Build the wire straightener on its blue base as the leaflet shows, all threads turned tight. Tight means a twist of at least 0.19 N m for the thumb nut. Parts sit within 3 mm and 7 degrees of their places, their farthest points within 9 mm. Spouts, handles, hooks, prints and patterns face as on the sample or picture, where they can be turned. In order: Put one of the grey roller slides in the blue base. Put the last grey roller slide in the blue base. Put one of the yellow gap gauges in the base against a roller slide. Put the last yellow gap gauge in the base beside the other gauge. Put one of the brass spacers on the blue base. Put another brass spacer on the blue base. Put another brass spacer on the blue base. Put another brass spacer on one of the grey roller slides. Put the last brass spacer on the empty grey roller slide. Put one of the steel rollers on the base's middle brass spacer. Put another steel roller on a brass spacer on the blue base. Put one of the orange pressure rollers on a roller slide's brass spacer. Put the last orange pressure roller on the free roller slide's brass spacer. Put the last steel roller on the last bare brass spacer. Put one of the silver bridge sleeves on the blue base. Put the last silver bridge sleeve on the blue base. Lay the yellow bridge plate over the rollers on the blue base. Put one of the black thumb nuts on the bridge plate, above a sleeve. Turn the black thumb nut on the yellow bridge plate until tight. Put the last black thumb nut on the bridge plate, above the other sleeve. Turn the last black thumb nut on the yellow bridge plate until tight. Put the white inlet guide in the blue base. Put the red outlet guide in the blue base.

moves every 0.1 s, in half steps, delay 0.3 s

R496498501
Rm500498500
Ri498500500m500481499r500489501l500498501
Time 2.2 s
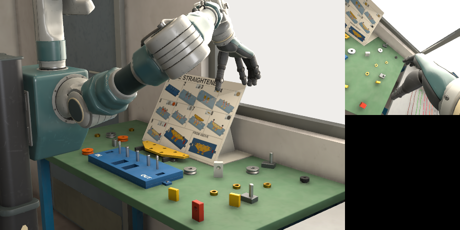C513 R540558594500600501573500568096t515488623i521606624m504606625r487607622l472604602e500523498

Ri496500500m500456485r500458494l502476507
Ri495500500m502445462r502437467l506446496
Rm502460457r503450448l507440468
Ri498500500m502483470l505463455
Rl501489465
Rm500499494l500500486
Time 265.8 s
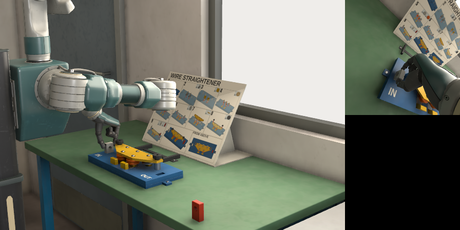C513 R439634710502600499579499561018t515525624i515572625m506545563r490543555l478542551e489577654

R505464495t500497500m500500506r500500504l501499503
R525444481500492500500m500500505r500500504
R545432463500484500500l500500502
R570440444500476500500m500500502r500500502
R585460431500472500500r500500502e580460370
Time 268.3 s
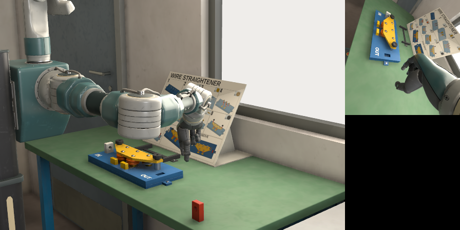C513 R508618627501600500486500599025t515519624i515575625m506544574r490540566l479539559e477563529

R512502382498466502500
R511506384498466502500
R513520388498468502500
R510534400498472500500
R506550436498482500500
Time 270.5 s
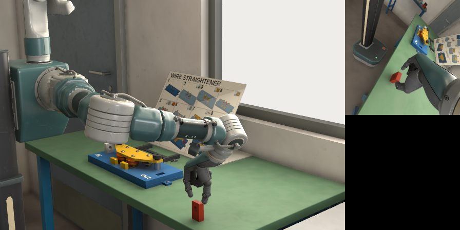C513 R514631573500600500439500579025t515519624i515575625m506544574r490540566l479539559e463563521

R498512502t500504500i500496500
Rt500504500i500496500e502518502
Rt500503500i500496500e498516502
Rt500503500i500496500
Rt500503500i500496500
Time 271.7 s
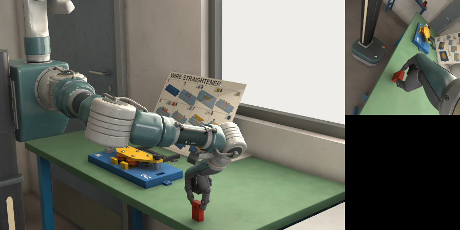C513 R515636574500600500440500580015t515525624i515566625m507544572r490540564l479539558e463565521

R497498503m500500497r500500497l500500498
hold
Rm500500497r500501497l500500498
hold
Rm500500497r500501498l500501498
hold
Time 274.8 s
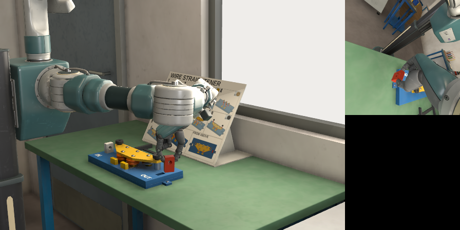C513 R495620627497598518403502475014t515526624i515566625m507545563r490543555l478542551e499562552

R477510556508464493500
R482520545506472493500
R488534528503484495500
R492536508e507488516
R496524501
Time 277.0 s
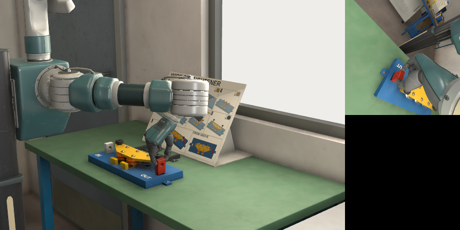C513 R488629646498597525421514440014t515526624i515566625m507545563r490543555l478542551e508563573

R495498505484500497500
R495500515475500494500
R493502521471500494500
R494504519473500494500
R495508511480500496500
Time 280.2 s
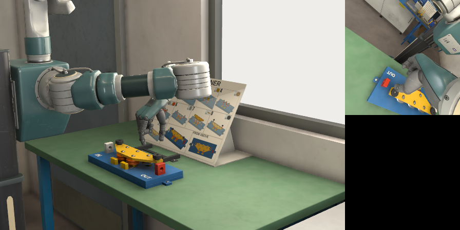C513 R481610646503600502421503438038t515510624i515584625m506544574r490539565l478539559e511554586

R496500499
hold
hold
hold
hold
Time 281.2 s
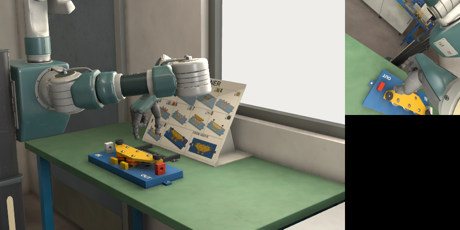C513 R478606645502600502421503439043t515507624i515586625m506544574r490540566l479539559e510552585

done
